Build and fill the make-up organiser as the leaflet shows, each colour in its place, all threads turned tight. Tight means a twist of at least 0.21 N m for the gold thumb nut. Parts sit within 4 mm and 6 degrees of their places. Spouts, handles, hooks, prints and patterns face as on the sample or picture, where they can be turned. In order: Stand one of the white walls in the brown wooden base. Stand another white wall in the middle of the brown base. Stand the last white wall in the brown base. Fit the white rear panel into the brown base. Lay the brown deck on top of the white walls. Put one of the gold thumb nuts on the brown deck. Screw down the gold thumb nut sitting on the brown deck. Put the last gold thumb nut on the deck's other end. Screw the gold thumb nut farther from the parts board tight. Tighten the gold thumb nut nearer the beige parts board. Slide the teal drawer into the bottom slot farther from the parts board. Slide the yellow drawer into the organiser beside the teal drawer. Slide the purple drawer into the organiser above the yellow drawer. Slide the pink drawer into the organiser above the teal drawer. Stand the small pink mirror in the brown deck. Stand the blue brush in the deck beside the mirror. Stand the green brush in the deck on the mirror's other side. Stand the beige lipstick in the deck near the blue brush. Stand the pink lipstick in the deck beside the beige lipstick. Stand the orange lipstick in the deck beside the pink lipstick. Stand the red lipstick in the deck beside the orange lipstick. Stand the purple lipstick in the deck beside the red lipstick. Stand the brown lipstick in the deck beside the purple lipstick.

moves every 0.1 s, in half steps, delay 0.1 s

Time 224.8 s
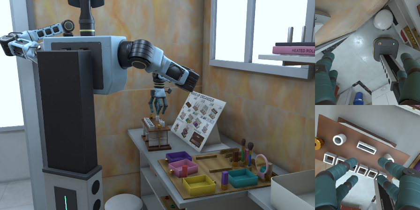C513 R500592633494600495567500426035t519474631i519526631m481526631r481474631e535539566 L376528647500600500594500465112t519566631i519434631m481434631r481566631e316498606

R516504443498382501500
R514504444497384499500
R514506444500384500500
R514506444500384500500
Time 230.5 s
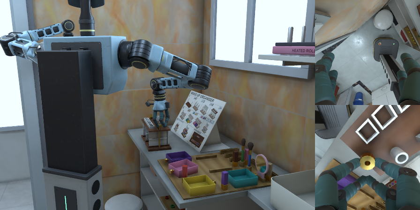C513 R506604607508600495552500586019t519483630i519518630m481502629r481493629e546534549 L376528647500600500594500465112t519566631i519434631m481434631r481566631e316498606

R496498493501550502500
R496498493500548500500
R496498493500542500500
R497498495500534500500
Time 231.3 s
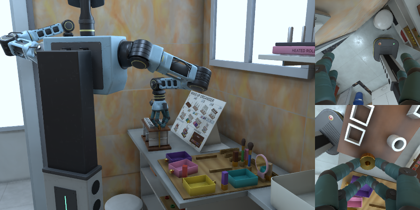C513 R504604605505600493581500558019t518483630i519518630m481502629r481493629e546536548 L376528647500600500594500465112t519566631i519434631m481434631r481566631e316498606

hold
R500498496501516502500
R497498495501534502500
R494498494500546500500
R494498494500550500500
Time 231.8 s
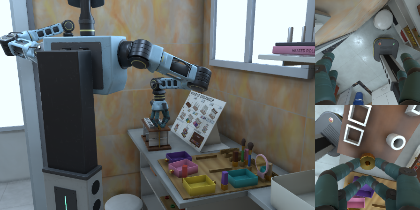C513 R504604605504600493586500552019t518483630i519518630m481502629r481493629e546536548 L376528647500600500594500465112t519566631i519434631m481434631r481566631e316498606

R494498494500550500500
R494498494500550500500
R492498495500550500500
R493498497501550502500
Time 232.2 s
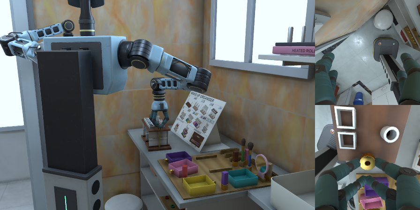C513 R503604605502600491597500525019t518483630i519518630m481502629r481493629e545537547 L376528647500600500594500465112t519566631i519434631m481434631r481566631e316498606

R493498497501548502500
R493498497501546502500
R496498498500534500500
hold
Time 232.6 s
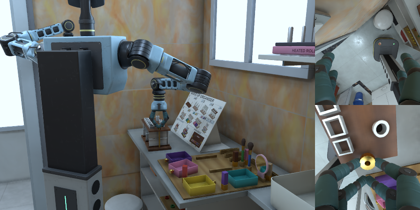C513 R502604605499600491600500496019t518483630i519518630m481502629r481493629e545539547 L376528647500600500594500465112t519566631i519434631m481434631r481566631e316498606

hold
hold
hold
R498498497500516500500
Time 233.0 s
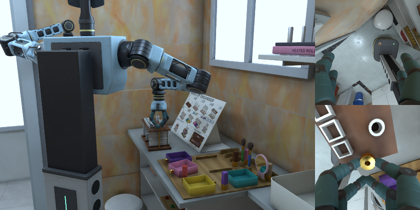C513 R501604605499600491599500488019t518483630i519518630m481502629r481493629e545539547 L376528647500600500594500465112t519566631i519434631m481434631r481566631e316498606

R496498498500532500500
R494498499500546500500
R493498500501550502500
R493498500503550501500
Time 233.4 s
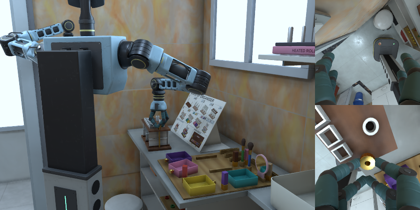C513 R501604605498600491596500471019t518483630i519518630m481502629r481493629e544539547 L376528647500600500594500465112t519566631i519434631m481434631r481566631e316498606

R493498500502550499500
R494498499500544500500
R496498500500540500500
R496498500500538500500
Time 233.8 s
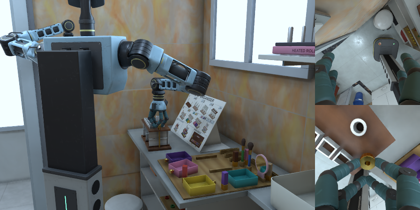C513 R499604605495600492584500446019t518483630i519518630m481502629r481493629e544541546 L376528647500600500594500465112t519566631i519434631m481434631r481566631e316498606

R496498500500536500500
R496498500500534500500
R497498499501530502500
R497498499503522501500t501527486i499458471
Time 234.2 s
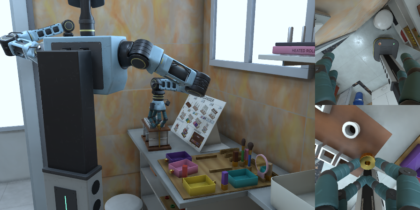C513 R499604606494600493571499430019t518483630i519518630m481502629r481493629e544541546 L376528647500600500594500465112t519566631i519434631m481434631r481566631e316498606

hold
R501498497500504500500
hold
hold
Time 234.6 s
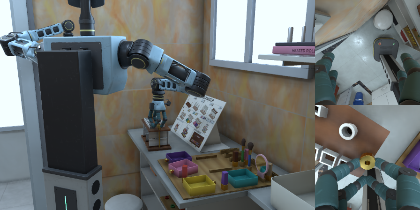C513 R498604606493600494566500425019t518483630i519518630m481502629r481493629e544542545 L376528647500600500594500465112t519566631i519434631m481434631r481566631e316498606

hold
R500498500502514499500
R498498501502524499500
R497498502500534500500
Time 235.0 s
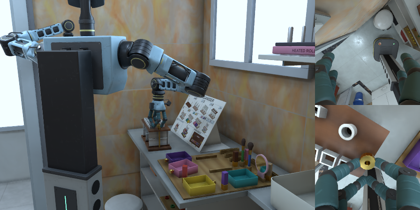C513 R498604606493600494564500423019t518483630i519518630m481502629r481493629e544542545 L376528647500600500594500465112t519566631i519434631m481434631r481566631e316498606

R497498502500536500500
R497498502500536500500
R498498501502532499500
R498498501500524500500
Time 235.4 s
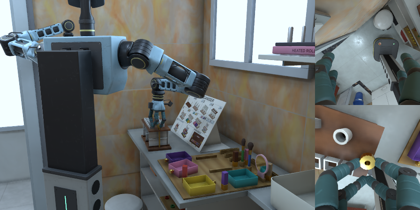C513 R498604607492600495548500412019t518483630i519518630m481502629r481493629e543543545 L376528647500600500594500465112t519566631i519434631m481434631r481566631e316498606

hold
hold
hold
hold
R500498500502512499500
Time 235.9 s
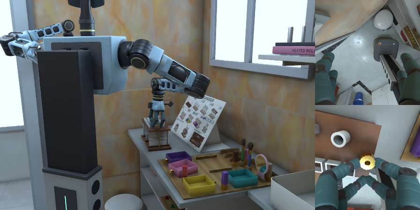C513 R498604607492600496541499409019t518483630i519518630m481502629r481493629e543543545 L376528647500600500594500465112t519566631i519434631m481434631r481566631e316498606

R500498500502522499500
R500498500503524501500
R500498500
R499498498500508500500
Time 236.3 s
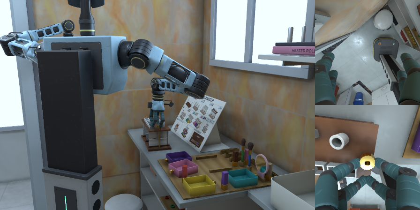C513 R498604608492600497532500405019t518483630i519518630m481502629r481493629e543543545 L376528647500600500594500465112t519566631i519434631m481434631r481566631e316498606

R501498497500504500500
Ri499458471
Ri499458471
Ri499458471
Ri499458471
Rt500514494i499476489m500479487r500521488
Rt500501500i500501500m500499500r500499500
Rt500498500i500502500m500502500r500498500
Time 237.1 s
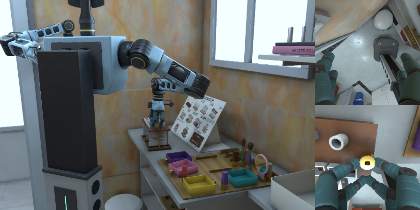C513 R498604608492600497531500405020t518482630i519518630m481502630r481492629e543543544 L376528647500600500594500465112t519566631i519434631m481434631r481566631e316498606

R499498498t500496500i500504500m500504500r500496500
Rt501490500i500510500m500516500r500486500
Rt501482500i500516500m500526501r500480501
Rt501489501i500511500r500482501
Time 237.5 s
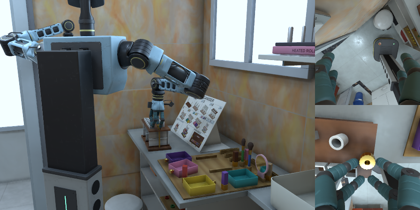C513 R497604608492600497530500405034t518474630i519525631m481511630r481484630e543543544 L376528647500600500594500465112t519566631i519434631m481434631r481566631e316498606

Rt500497501i500505500m500516500
Rr500494500
Ri500499500
R501492497
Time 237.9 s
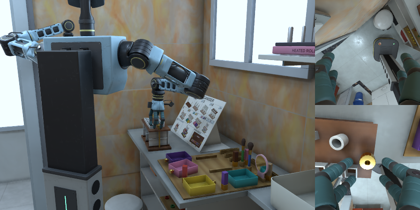C513 R497604608492600497530500405049t519468631i519533631m481531631r481469631e543543544 L376528647500600500594500465112t519566631i519434631m481434631r481566631e316498606

R501480497
R506470494
R511464488
R530468469500504500500
